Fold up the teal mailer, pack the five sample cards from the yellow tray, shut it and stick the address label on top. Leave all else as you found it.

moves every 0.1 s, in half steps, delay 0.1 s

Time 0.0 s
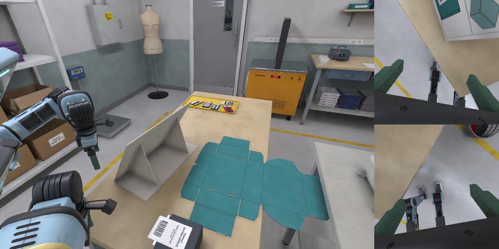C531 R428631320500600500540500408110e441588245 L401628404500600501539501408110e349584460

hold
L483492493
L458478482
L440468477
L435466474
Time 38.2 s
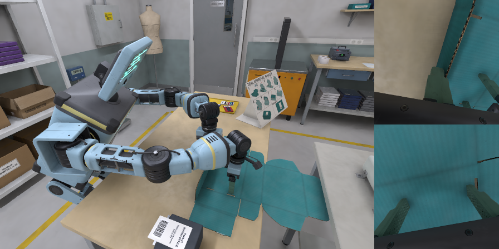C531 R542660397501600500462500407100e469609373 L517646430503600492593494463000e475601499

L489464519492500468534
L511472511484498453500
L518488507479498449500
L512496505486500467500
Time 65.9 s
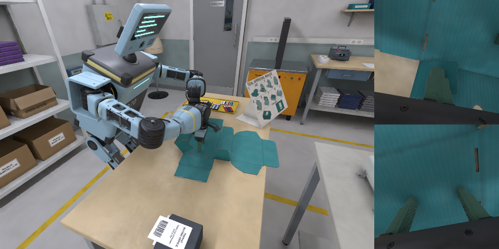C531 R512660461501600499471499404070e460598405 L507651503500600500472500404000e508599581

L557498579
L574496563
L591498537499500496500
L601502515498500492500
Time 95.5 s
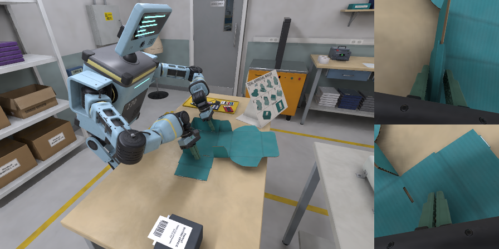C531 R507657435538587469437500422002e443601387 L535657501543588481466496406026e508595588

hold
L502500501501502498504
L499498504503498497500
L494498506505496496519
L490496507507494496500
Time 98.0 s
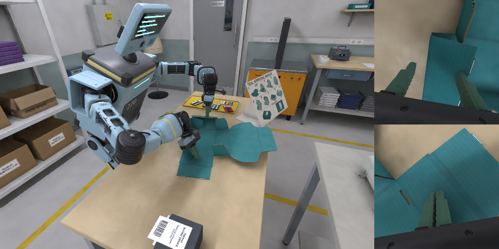C531 R506657435538587470438500422002e443601387 L527639519499600496473496404070e507586596

L509454529
L504442513e499466509
L501440502
L499462498
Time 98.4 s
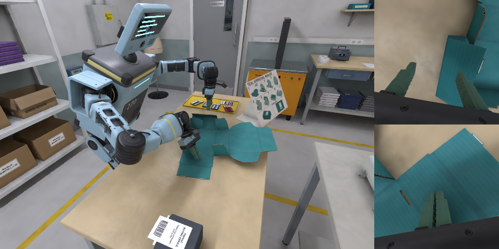C531 R506657435538587470438500421002e443601387 L529629526500600500473500404070e506581600

L499486498
hold
hold
L483502459500496500503
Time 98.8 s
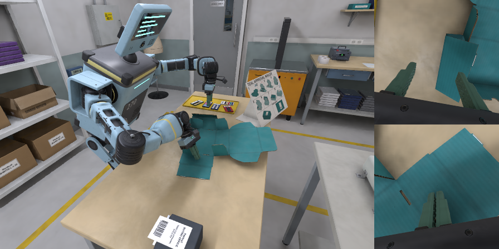C531 R506657435538587470438500421002e443601387 L529624526500600500473500404070e506578599

L466502416500490500507
L460502397501490502500
L463504398501492502505
L463512400500494500500
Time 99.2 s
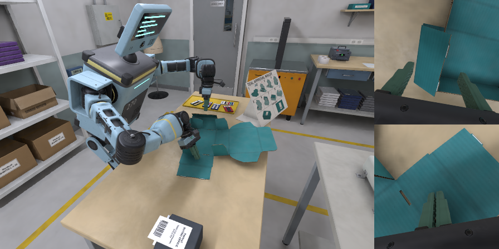C531 R506657435538587470438500422002e443601387 L522625508499600500479500402081e510579587

L467522406
L474546420
L481572443
L489594470
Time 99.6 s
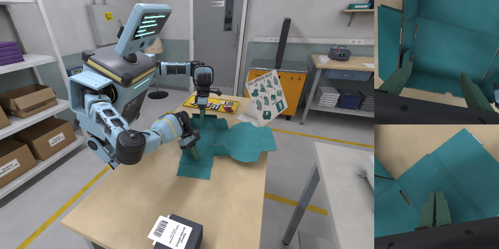C531 R506657435538587470438500422002e443601387 L515632490500600501481501402082e511581568

L497602490498500501503e496546493
L502606499
L502600501
L500572500500500500500
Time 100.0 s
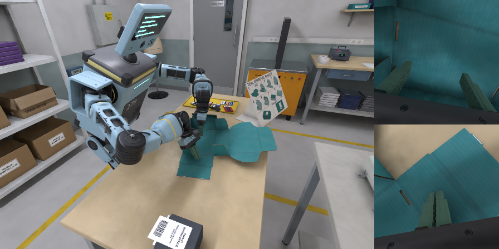C531 R506657435538587470438500421002e443601387 L515654488499600500481500402085e510592565

L500538500
L500522500
L500524500
L500526500
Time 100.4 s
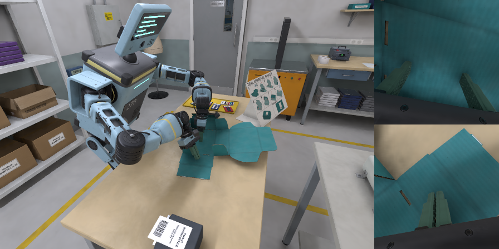C531 R506657435539587470438500422002e443601387 L515661487500600501481501402085e509596564

hold
hold
R500502500499500502514 L500528500
R500502500499500502530 L500530500
hold
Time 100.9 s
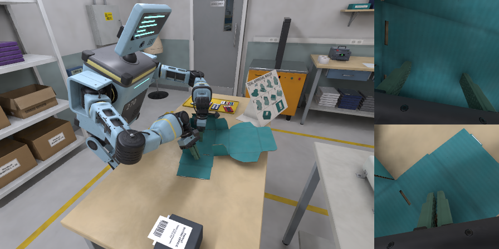C531 R506657435538587470438500422012e443601387 L515661487501600501481501402085e509596563

R501498502502496499517 L500532500
R492468515512482498500
R482434529521466500500
R485416532518460505500
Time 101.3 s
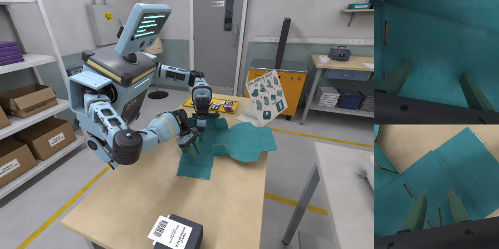C531 R504652437540589478445505416036e441600385 L515661487501600501481501402085e509596563

R497414526509464510496
R522422516500468515500
R546434507494472514488
R573458499493478511500
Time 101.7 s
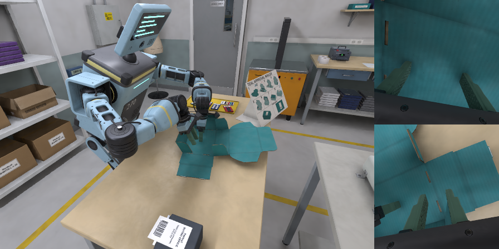C531 R505635442537593493469506405025e440590382 L515661487501600501481501402085e509596563

R590478493494484508491
R597492489495488506500
R596496487497490503497
R596506485
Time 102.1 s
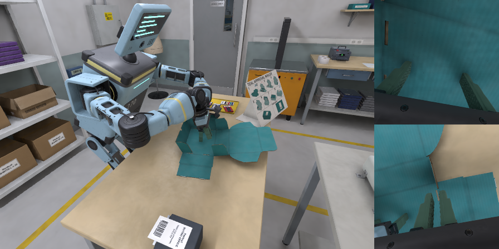C531 R523630441532595494480500402006e450585389 L515661487501600501481501402085e509596563

R598512485499500498493
R596520485499500496500
R588530486499500496500
R555556489
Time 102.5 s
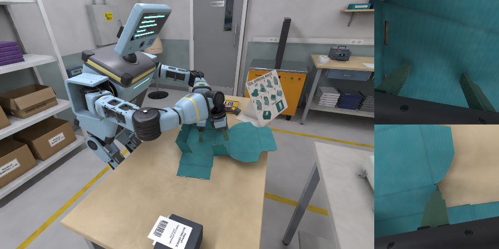C531 R543632438532594494482500402000e459585400 L515661487501600501481501402085e509596563

R524578495
R506558498
R503522497
R503504497
